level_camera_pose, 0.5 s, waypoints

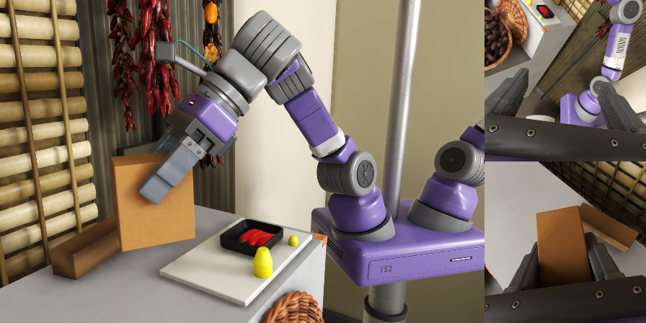R -115 143 446, -65 71 -27, -39 -1 92, 53. L 548 39 621, -91 42 5, -10 -34 93, 94. Camera 266, 0 25 97, 100 0 0
R471536362435571473461499592053 L637510405409542505490466593094

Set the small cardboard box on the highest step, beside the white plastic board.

R467541344448571453432500574050
